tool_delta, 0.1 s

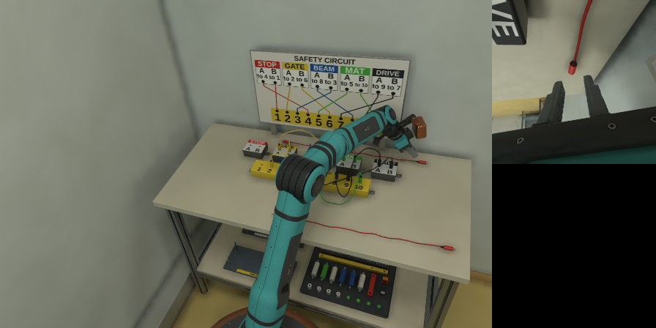R 533 1084 1211, 61 79 -4, 7 0 100, 28. Base. Camera 1150, -9 66 75, 99 14 0

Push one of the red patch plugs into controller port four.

R500500523499500500500 B500500500
